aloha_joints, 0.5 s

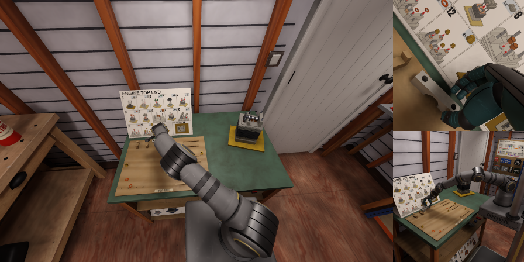R joints -53 68 -32 63 22 21 19, 580 338 36, 0 0 -100, 98 20 0, 29, tips 12 19 104, 20 60 105, 5 60 105. Torso joints 577. Base. Camera 17 155 746, 65 -4 -76, -6 -100 0
[-0.930, 1.191, -0.552, 1.102, 0.388, 0.375, 0.324, 0.36, 0.012, 0.019, 0.104, 0.020, 0.060, 0.105, 0.005, 0.060, 0.105, 0.577, 0.000, 0.000, 0.000]

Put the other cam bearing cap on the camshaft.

[-0.923, 1.211, -0.546, 1.090, 0.390, 0.362, 0.327, 0.33, 0.013, 0.021, 0.104, 0.020, 0.058, 0.105, 0.005, 0.058, 0.105, 0.577, 0.000, 0.000, 0.000]
